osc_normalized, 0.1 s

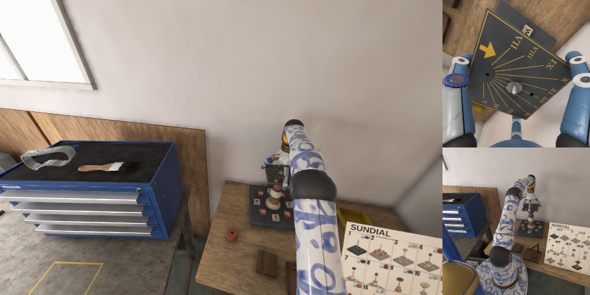R 655 21 250, 1 1 -100, 99 12 1, 142, tips 0 -82 146, 79 46 141, -79 46 141. Base. Camera 28 171 771, 82 19 -53, 23 -97 0

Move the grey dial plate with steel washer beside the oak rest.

[-0.010, -0.002, -0.005, 0.000, 0.000, 0.000, 0.13, 0.000, 0.113, -0.005, -0.134, -0.073, -0.026, 0.134, -0.075, -0.026, 0.000, 0.000, 0.000]
